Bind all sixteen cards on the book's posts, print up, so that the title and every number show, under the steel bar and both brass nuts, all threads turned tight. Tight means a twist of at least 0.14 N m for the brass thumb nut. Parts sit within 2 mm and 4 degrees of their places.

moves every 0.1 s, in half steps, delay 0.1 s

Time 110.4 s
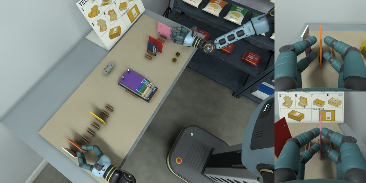C566 R549685427417509555555501583000t519494631i519508631m481507631r481494631e651627390 L439687264417509556556500583013t519515631i519485631m481485631r481514631e517625194

R499382496t500526483
R487376479491500508500
R474390456479500514500
R454428425461502526500
R439468400446502534500e457504510
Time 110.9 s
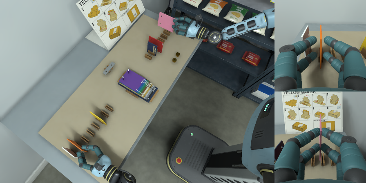C566 R548665425417509555556505583000t519495630i519507631m481507630r481494631e659620390 L439687264417509556556500583013t519515631i519485631m481485631r481514631e517625194

R430498382436504539500
R425512377433504542500
R424518372431504541500
R422518372431504541500
R423518370430504543500
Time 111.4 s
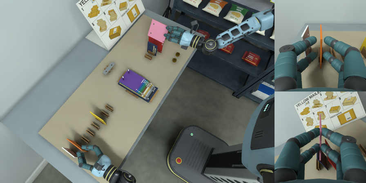C566 R535662404416511553551550570000t519495630i519507631m481507630r481494631e648623392 L439687264417509555556500583013t519515631i519485631m481485631r481514631e517625194

R425520370430504543500
R424520372430504543500
R424518372431502541500e401564461
R424518372431502541500e400566450
R426520373431502541500e403566441
